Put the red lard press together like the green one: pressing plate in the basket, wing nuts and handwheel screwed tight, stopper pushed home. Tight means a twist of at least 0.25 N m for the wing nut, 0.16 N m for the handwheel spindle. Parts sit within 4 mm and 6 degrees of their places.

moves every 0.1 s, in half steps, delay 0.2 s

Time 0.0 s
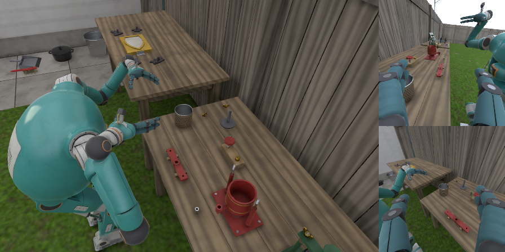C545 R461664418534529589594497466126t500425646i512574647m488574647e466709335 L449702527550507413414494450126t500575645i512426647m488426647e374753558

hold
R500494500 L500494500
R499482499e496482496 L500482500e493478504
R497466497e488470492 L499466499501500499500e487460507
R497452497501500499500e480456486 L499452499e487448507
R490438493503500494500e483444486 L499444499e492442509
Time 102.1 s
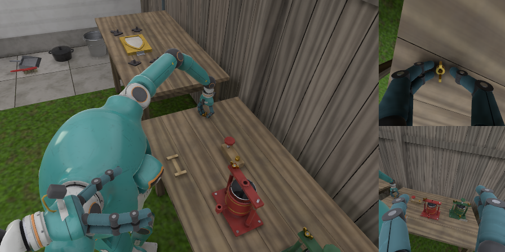C545 R475618313585510553553479418126t500425646i512574647m488574647e440673241 L535763541499600500574501432031t500525645i512477647m488477647e488654513

Lt500496500i500505500m500505500
Lt500495500m500505500
Li500506500
Lt500495500i500506500m500505500
Lt500495500i500506500m500505500
Li500506500m500505500
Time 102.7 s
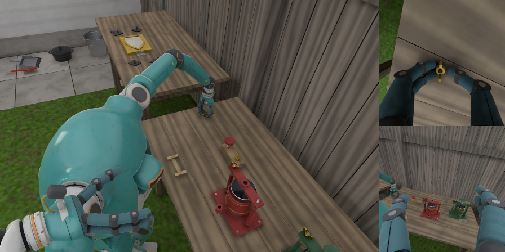C545 R475618313584510553553479418126t500425646i512574647m488574647e440673241 L535763541499600500574501432021t500520645i512482647m488481647e488654513

Lt500495500i500506500m500505500
Lt500495500i500506500m500505500
Lt500501500i500506500m500505500
L500502500t500497499i500503499m500502499
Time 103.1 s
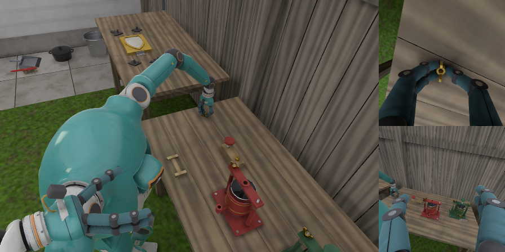C545 R475618313584510553553479418126t500425646i512574647m488574647e440673241 L535763541499600500574501432012t500516645i512487647m488486647e488654513

Lt500492497i500506497m500505498
Lt500486494i500508496m500507496
L500498500t500486494i500509496m500509496
L500486500i500510496m500510496
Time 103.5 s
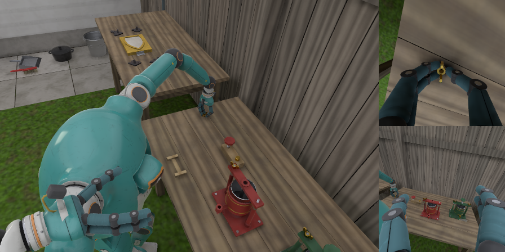C545 R475618313585510553553479418126t500425646i512574647m488574647e440673241 L535763541499600500574501432008t500514645i512490647m488488647e488654513

L504468496500498500500
L515442476500494500500t500492497i500507497m500507497
L527424451500490500500
L536420427500486500500i500506498
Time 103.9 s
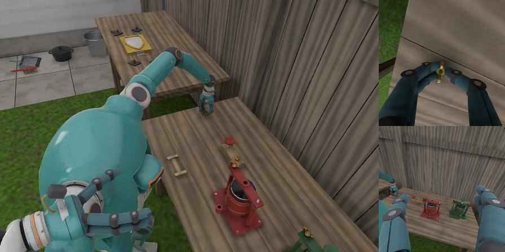C545 R475618313584510553553479418126t500425646i512574647m488574647e440673241 L536756539499600500575501434007t500513645i512490647m488488646e486650514

L544426407500482500500
L548434394500480500500
L546440390500478500500e514476491
L545446385499476501500
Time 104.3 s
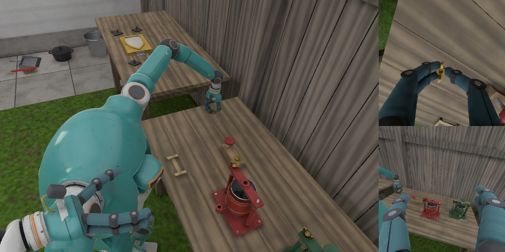C545 R475618313585510553553479418126t500425646i512574647m488574647e440673241 L545740520499600501583501444007t500513645i512490647m488488646e483642513

L546450384499476501500
L542462380500476503500
L543458378500476500500
L540460379499476499500
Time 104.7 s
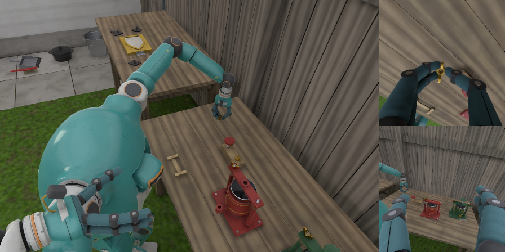C545 R476619313584510553553479418126t500425646i512574647m488574647e439673241 L554730495498600501591502459007t500513645i512490647m488488646e489639510

L536462377499476499500e560490463
L534464376500476500500e564486456
L534466373499476501500e569490447
L534464373497476500500e565490443
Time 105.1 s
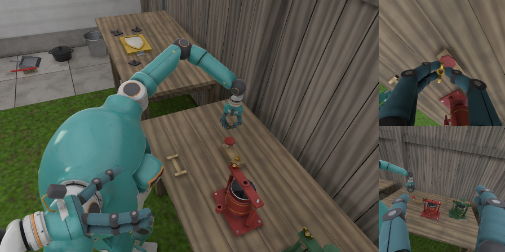C545 R476619313585510552553479418126t500425646i512574647m488574647e440673241 L562722468499600501597502475007t500513645i512490647m488488646e502637502

L530468375500476500500e565488434
L527474372500476500500e566492427
L526472370500476500500e560490422
L523474371500476500500e557490413
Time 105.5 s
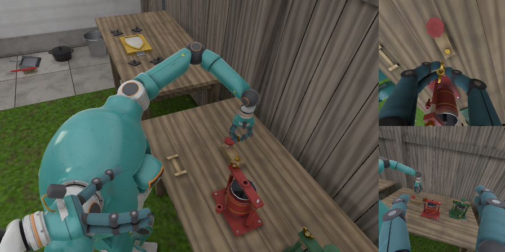C545 R475618313585510553553479418126t500425646i512574647m488574647e440673241 L567715444499600501600501490007t500513645i512490647m488488646e512635492

L522472369499476499500e551490408
L519478369499476499500e547494404
L517476371500476500500e541494398
L514478371500476500500e535498393
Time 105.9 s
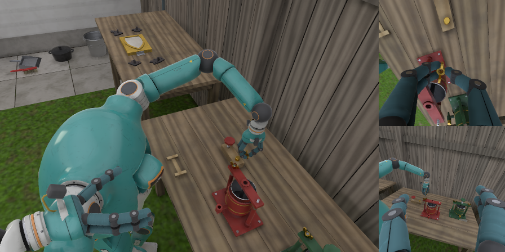C545 R475618313585510553553479418126t500425646i512574647m488574647e439673241 L572710416499600501600501508007t500513645i512490647m488488646e524633473

L512478368499476499500e526500387
L509480371499476499500e518502385
L505484381499478501500
L503494404500484500500
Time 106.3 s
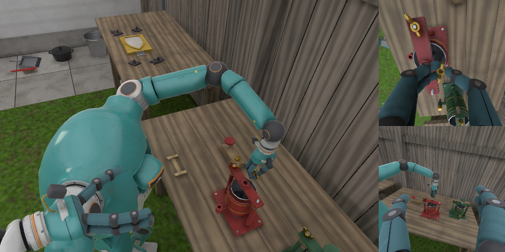C545 R475618313585510553553479418126t500425646i512574647m488574647e440673241 L574705387499600500597501526007t500513645i512490647m488488646e531632449

L501498429499488499500
L499510463
L498520490500498500500
L501516501
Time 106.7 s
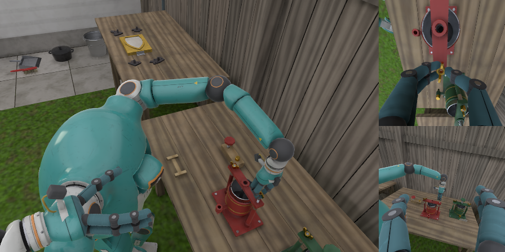C545 R475618313585510553553479418126t500425646i512574647m488574647e440673241 L574704368499600500593501537007t500513645i512490647m488488646e532635428

L501506501
hold
hold
hold
hold
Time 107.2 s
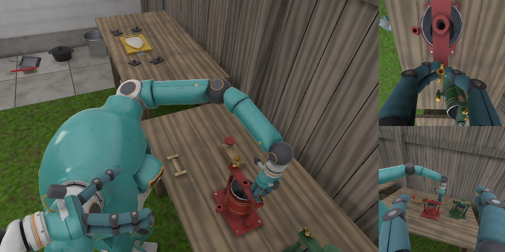C545 R475618313584510553553479418126t500425646i512574647m488574647e440673241 L574706368499600500593501537007t500513645i512490647m488488646e532636428

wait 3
L501506499501500501500
L501514499
L500520497501500501500
L500518500
L500516500
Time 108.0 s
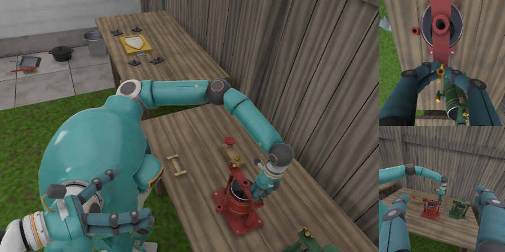C545 R475618313585510553553479418126t500425646i512574647m488574647e440673241 L574708368498600501593502537007t500513645i512490647m488488646e532637427

L500512500500506500500
L500508500500544500500
L501502499500584500500
L500502500500604500500
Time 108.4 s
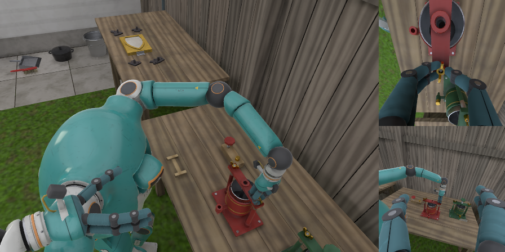C545 R475618313584510553553479418126t500425646i512574647m488574647e440673241 L574711368498600501595502532007t500513645i512490647m488488646e533639426

L500502500499602499500t500491497i500508497m500508498
L500502500499564499500t500490496i500508496
L500502500500524500500t500488495i500509496m500509497
Lt500487495i500510496
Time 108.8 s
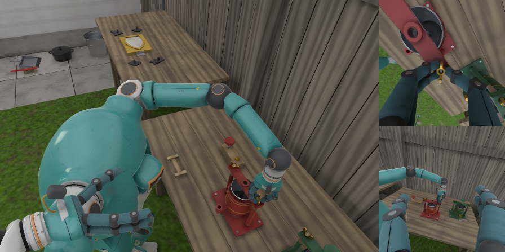C545 R475618313584510553553479418126t500425646i512574647m488574647e440673241 L574711367499600502593501463008t500514645i512490647m488488646e533641427

Lm500509496
Lt500490496i500507497m500507497
L500500500501504499500t500497499i500502499m500502499
L500500500500506500500t500501500i500499500m500499500
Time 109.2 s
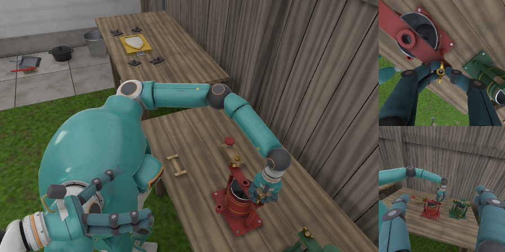C545 R475618313584510553553479418126t500425646i512574647m488574647e440673241 L574711367499600502591502459007t500513645i512490646m488488646e533641427

L499500501500500500500t500503500i500498500m500498500
L497498503499494499500t500503500i500497500m500497500
L497496503497494500500t500504500i500495500m500496500
L496492502t500512500i500486500m500488500
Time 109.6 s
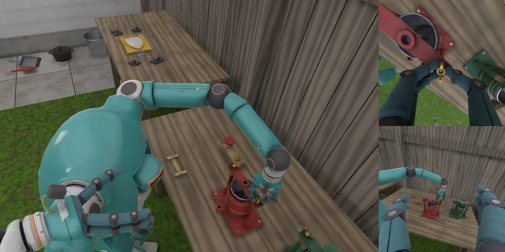C545 R475618313584510553553479418126t500425646i512574647m488574647e440673241 L574711367499600502590502457010t500515646i512489647m488487646e533641427

L497492500497500500500t500515499i500485500m500487500
L496492499t500510500
L480498492497502500500t500504500
L467500485500506500500
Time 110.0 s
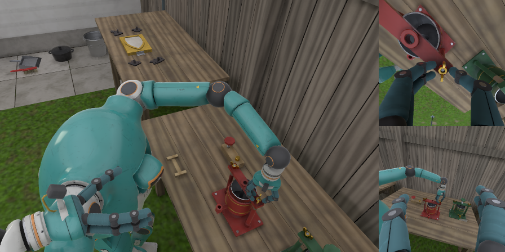C545 R475618313584510553553479418126t500425646i512574647m488574647e440673241 L574710368499600500591501459030t500526646i512478647m488478646e533640429

L460500493500508500500t500499500
L462500503500506500500
L468500519500506500500
L475502532499506501500
